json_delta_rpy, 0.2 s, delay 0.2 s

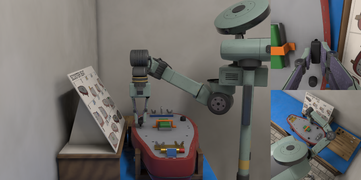R 500 362 158, 0 0 -100, 93 36 0, 18. Base. Camera 68 1431 451, 39 -91 -15, -92 -39 -2

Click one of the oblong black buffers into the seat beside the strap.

{"arm": {"grip": 0.07}}
